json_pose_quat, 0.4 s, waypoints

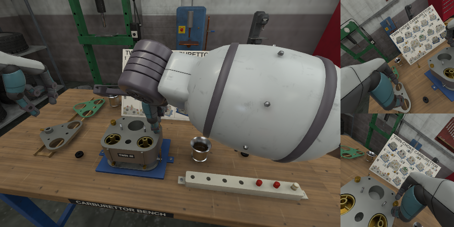R 760 -41 968, 7 0 -100, 100 5 7, 12, tips 22 34 153, 24 79 155, 8 54 82. L 702 280 1044, 0 1 -100, -100 2 0, 23, tips 21 -28 154, 23 -88 155, 8 -54 93. Camera 385 -147 1284, 80 14 -59, 16 -99 -1
{"right": {"position": [0.760, -0.041, 0.968], "rotation": [0.024, 0.689, 0.724, 0.025], "gripper": 0.012, "thumb": [0.022, 0.034, 0.153], "index": [0.024, 0.079, 0.155], "middle": [0.008, 0.054, 0.082]}, "left": {"position": [0.702, 0.280, 1.044], "rotation": [0.003, -0.698, 0.716, 0.003], "gripper": 0.023, "thumb": [0.021, -0.028, 0.154], "index": [0.023, -0.088, 0.155], "middle": [0.008, -0.054, 0.093]}}

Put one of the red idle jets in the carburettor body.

{"right": {"position": [0.760, -0.041, 0.993], "rotation": [0.020, 0.689, 0.724, 0.021], "gripper": 0.011, "thumb": [0.022, 0.036, 0.153], "index": [0.023, 0.079, 0.155], "middle": [0.008, 0.054, 0.093]}, "left": {"position": [0.702, 0.279, 1.044], "index": [0.022, -0.088, 0.155]}}
